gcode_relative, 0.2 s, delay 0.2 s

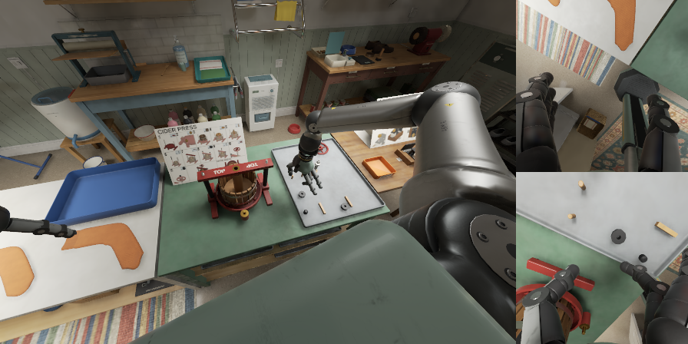R 488 -387 937, 0 -1 -100, -92 -39 0, 58, tips 0 -42 145, 23 102 129, 0 33 147, -23 103 129. L 407 387 1218, -6 20 -98, 24 -95 -21, 126, tips 0 76 145, 23 -74 147, 0 -74 147, -23 -74 147. Base. Head -24 52. Camera 139 -16 1593, 55 -26 -79, -41 -91 1

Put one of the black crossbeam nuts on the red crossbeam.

T1 G91 G1 X-9.0 Y-8.7 Z-17.7 A0.2 B-0.4 C1.3 S46.1
T1 M100 (thumb) 0.0 3.7 0.0
T1 M100 (index) 0.0 0.8 0.2
T1 M100 (middle) 0.0 -0.7 0.1
T1 M100 (ring) 0.0 0.9 -1.4
